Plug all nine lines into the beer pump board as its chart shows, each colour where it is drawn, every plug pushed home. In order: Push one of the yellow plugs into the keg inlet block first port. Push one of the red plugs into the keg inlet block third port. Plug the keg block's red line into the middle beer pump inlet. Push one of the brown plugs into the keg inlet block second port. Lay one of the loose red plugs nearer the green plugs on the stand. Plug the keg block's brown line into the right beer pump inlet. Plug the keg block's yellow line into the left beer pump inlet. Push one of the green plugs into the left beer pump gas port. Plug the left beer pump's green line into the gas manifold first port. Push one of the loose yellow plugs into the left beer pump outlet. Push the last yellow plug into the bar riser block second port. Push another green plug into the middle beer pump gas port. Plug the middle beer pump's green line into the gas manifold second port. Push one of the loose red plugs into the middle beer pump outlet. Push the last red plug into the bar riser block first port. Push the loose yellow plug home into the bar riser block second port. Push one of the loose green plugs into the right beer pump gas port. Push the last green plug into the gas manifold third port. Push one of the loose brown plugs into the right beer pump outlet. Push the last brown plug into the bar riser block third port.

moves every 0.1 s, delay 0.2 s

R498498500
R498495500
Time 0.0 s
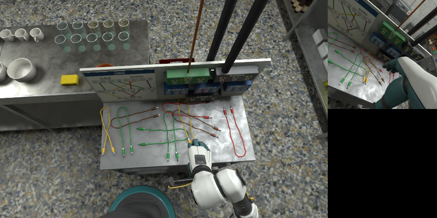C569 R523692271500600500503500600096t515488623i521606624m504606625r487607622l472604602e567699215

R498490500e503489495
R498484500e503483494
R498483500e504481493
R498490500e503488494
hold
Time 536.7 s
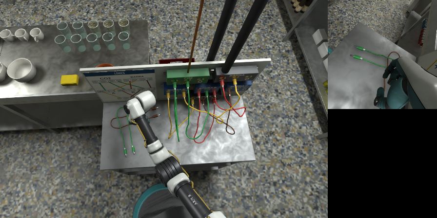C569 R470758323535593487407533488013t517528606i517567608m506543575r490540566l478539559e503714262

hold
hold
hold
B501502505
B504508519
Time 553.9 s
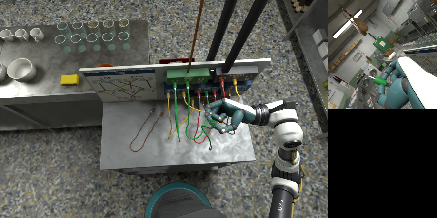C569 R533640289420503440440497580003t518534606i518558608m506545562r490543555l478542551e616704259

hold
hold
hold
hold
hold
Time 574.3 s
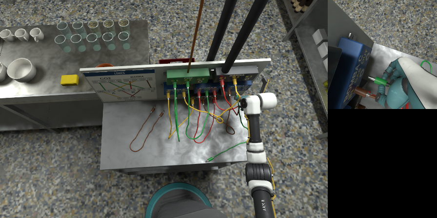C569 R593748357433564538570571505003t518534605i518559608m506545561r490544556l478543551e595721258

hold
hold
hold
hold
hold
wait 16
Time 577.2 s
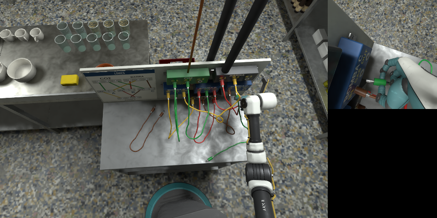C569 R593748357433564538570571505003t517534606i524558608m506545562r490544556l477542551e595721258

R499498501497504500500
R499498503494508499500
R498497504492510499500t504509496
R498498504492510499500
R499498504493510499500
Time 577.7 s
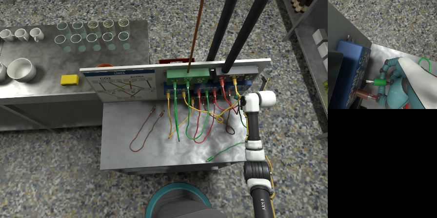C569 R593748358437567539571571494003t517534606i524557608m506545562r490544556l477542551e591718262

R499498503494510499500
R499498501496507499500
hold
hold
R499497499t505510495i497488492
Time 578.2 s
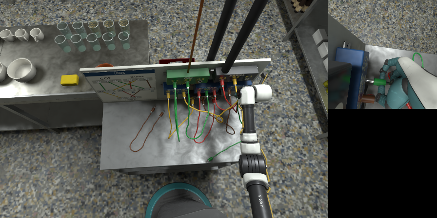C569 R594749360443571541570569479003t517534606i524558608m506545562r490544556l477542551e587713266

hold
Ri498489493
Rt502510495i501490494
hold
hold
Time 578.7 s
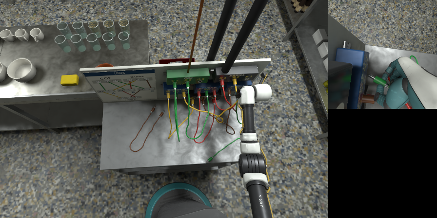C569 R593749360443571541570569479004t521533606i518558607m506545562r490544556l477542551e586713267

hold
hold
hold
hold
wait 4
Rt500510496
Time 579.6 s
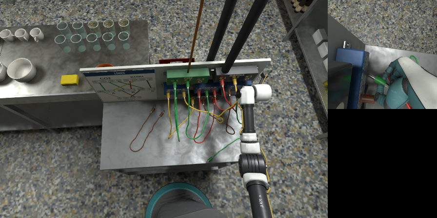C569 R593749360443571541570569479004t521533606i518558607m506545562r490544556l477542551e586713267

hold
hold
hold
hold
R499498498500499500500
R500498498503496500500
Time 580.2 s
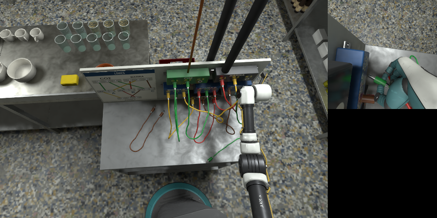C569 R593749360443571541570569479004t520533606i518558607m506545562r490544556l477542551e586713267

R501498498506493501500
R501498498509491501500
R500498498510491501500
R500498498510490501500
R500498499510490501500
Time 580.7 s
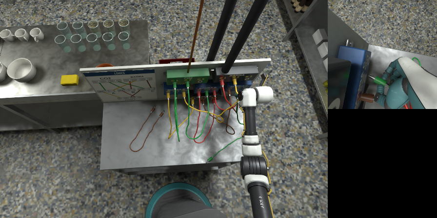C569 R594748360438567541571570492004t520533606i518558607m506545562r490544556l477542551e591717263

R500498499510490500500t500510495
R499499499509491500500
R500499498506494500500
hold
hold
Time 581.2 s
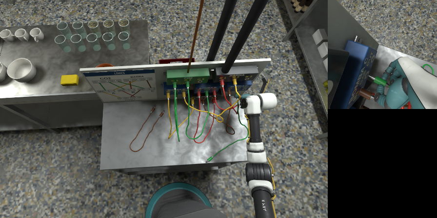C569 R594748360431560541570570514004t519533606i518558607m506545562r490544556l477542551e596721257

hold
R499498500
R499499501
hold
hold
